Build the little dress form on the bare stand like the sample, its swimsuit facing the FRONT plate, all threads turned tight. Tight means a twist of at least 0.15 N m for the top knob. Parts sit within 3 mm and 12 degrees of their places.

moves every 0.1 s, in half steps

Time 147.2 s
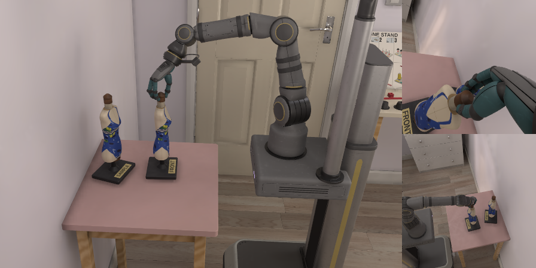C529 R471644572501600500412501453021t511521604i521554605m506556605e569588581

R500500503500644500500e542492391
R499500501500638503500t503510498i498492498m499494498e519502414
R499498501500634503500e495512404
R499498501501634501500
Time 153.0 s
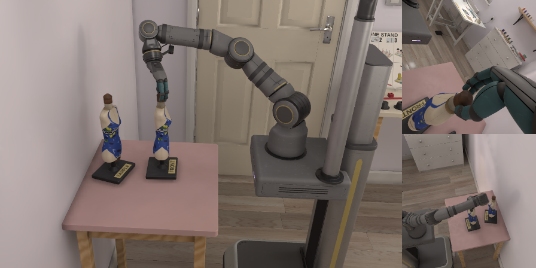C529 R471644573500600500533500406028t512518604i520559605m505559605e535614597

R500498500499502501500t500504500i500496500m500496500
Rt500499500i500496500m500496500
Ri500496500m500496500
R501498501500502500500i500495500m500501500
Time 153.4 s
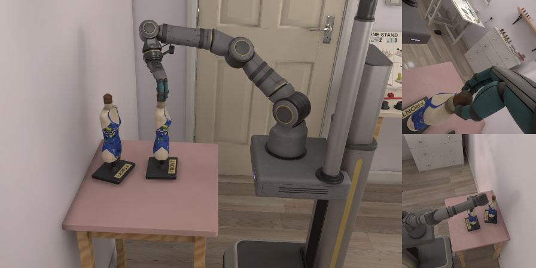C529 R471644573499600500533500405025t512518604i520556605m505556605e536613598

R501500501500508500500t500501500i499500500m499500500
R500500503500534500500t501506499i499499499m500498499
R499502501500568500500t501510499i499497499m500495499
R500500500499604499500t501505499i500498499m500497499
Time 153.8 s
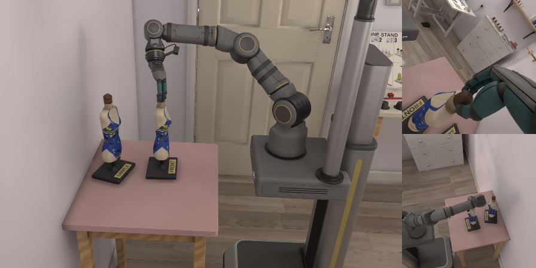C529 R471644573499600500511500401022t512520604i520555605m505555605e540610600

R500502500499628499500t501505499i500497499m500497499
R500502500499640499500t501506499i499496499m500497499
R500502500500646500500t501508499m500496499
R500502500500648500500t502509498i499496499
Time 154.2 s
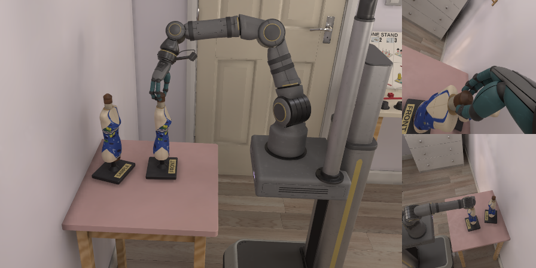C529 R471644572500600500438500421022t511520604i520554605m505555605e560595595

R500504503500650500500t503510498m500495498
R500502503500648500500t503511498i500495499m500494498
R500500503499644501500t502510498
R500498503500644503500e530498394
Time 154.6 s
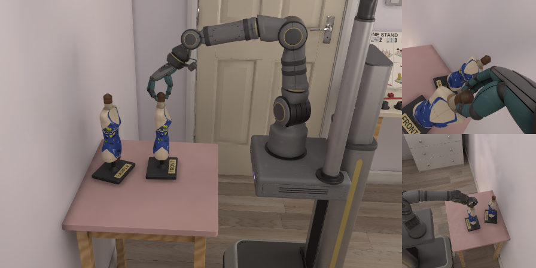C529 R471644572501600500400501492021t513522604i520555605m506556605e573587573

R500496503500644503500t501508498e505510383
R500498503501648501500
R497502503503648500500
R497504503501640499500
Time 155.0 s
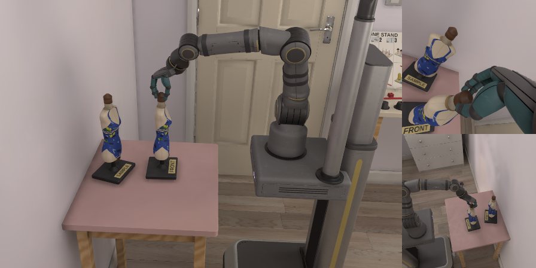C529 R471644573500600500426500568021t513522604i521555605m506556606e571591551

R499504501500626500500
R501504501500588500500
R501504501500550500500
hold
